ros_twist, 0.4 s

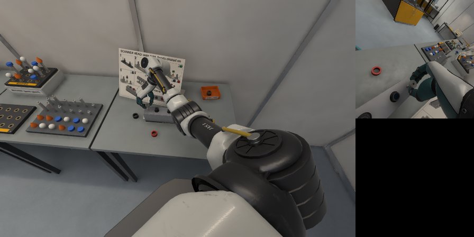R 569 -287 942, 0 -1 -100, 29 96 -1, 17, tips 15 31 124, 24 63 126, 6 62 125, -10 42 56, -22 41 51. Base. Head -41 53. Camera 49 -53 1539, 45 -40 -80, -66 -75 0

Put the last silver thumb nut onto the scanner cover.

twist: {linear: {x: 0.001, y: -0.002, z: -0.032}, angular: {x: 0.00, y: 0.00, z: 0.00}}
gripper: {position: 0.002}
thumb: {thumb_x: 0.000, thumb_y: 0.000, thumb_z: 0.000}
index: {index_x: 0.000, index_y: 0.000, index_z: 0.000}
middle: {middle_x: 0.000, middle_y: 0.000, middle_z: 0.000}
ring: {ring_x: 0.000, ring_y: 0.000, ring_z: 0.000}
little: {little_x: 0.000, little_y: 0.000, little_z: 0.000}
cmd_vel: {linear: {x: 0.000, y: 0.000}, angular: {z: 0.000}}
head: {pan: 0.00, tilt: 0.00}
